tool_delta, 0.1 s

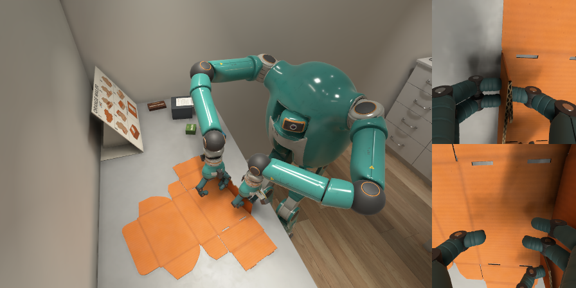R -1 780 582, -1 99 -13, 82 8 57, 51, tips 0 -31 130, 12 43 138, -12 31 131. L 118 806 543, -12 99 5, -83 -7 -56, 5, tips 0 12 127, 12 -10 128, -12 -10 128. Base. Camera 831, 1 68 74, 100 -2 0

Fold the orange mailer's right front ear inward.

R520510454505500501495t500500500i500489494m500500499 L501498509501500500495t500489495i500508497m500507497 B500500500
